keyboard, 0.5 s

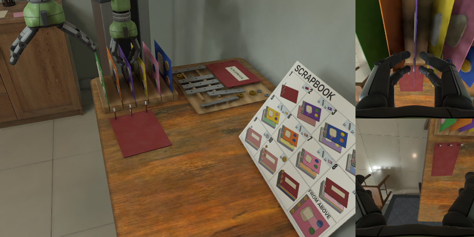R -332 352 762, 0 100 0, 93 -1 37, 126, tips 18 -101 127, 18 102 129, -18 102 129, -18 -103 129. L -191 488 1033, -1 100 0, 94 0 33, 18, tips 18 17 147, 18 -17 147, -18 -17 147, -18 17 147. Base. Camera 654, 0 59 81, 100 0 0

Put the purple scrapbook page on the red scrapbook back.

L> x14 thumb 0 -8 0 index 0 8 0 middle 0 8 0 ring 0 -8 0
